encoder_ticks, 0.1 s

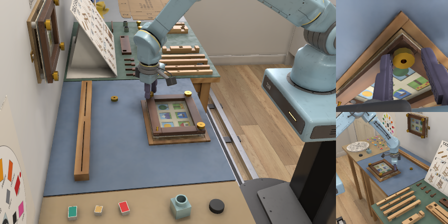R joints -10 56 -26 97 28 41 -14, 599 -65 55, 0 0 -100, -57 -82 0, 34. Torso joints 584. Base. Camera 718 886 640, -16 -81 -56, -99 16 6
1931,2688,1753,3153,2362,2519,1894,34,584,0,0,2048

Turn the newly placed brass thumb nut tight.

1932,2678,1753,3157,2359,2520,1891,35,584,0,0,2048
